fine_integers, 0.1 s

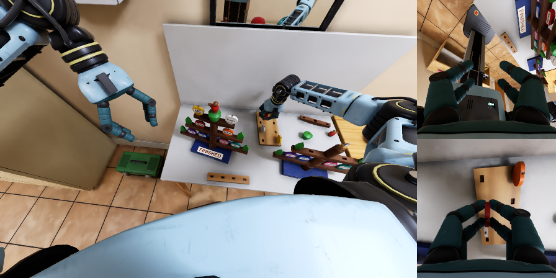R 506 -427 83, 16 -7 -98, -38 -93 0, 1, tips 19 -7 130, 19 10 131, -19 9 130, -19 -9 130. L 343 97 390, -37 -20 -91, 48 -88 0, 43, tips 19 29 131, 19 -30 131, -19 -30 131, -19 29 131. Base. Head -14 60. Camera 119 -17 661, 48 -12 -87, -24 -97 0
50608,-42728,8314,30376,-5961,2682,103,1865,-691,13026,1857,1032,13086,-1857,885,13034,-1857,-859,13007,34322,9675,38984,28724,7408,-6411,4274,1859,2932,13097,1857,-2962,13117,-1857,-2967,13097,-1857,2908,13069,0,0,0,-2430,10487

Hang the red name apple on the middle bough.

48285,-44094,11718,29264,-9241,2557,0,1859,1767,11434,1857,-2769,10337,-1857,-2700,10391,-1857,2595,10477,34292,9671,38994,28717,7404,-6407,4287,1859,2928,13094,1857,-2966,13111,-1857,-2916,13136,-1857,2883,13071,-5,3,1,-2432,10480
